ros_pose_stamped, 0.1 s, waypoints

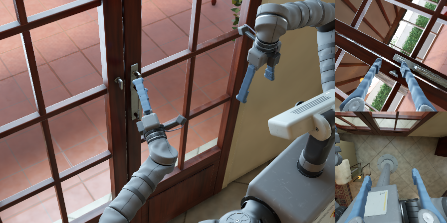R 307 -147 1291, 0 0 -100, 0 -100 0, 124. L 601 52 1206, 85 -45 27, 10 -35 -93, 60. Camera -227 847 2353, 45 -50 -74, -72 -70 4
right_pose: {position: {x: 0.3066, y: -0.1472, z: 1.2911}, orientation: {x: -1.000, y: 0.001, z: 0.000, w: 0.000}}
right_gripper: {position: 0.1240}
left_pose: {position: {x: 0.6008, y: 0.0517, z: 1.2063}, orientation: {x: -0.378, y: 0.473, z: -0.730, w: 0.315}}
left_gripper: {position: 0.0603}

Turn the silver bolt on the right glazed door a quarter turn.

right_pose: {position: {x: 0.3066, y: -0.1472, z: 1.2910}, orientation: {x: -1.000, y: 0.001, z: 0.000, w: 0.001}}
left_pose: {position: {x: 0.6109, y: 0.0436, z: 1.2048}, orientation: {x: -0.416, y: 0.475, z: -0.684, w: 0.365}}
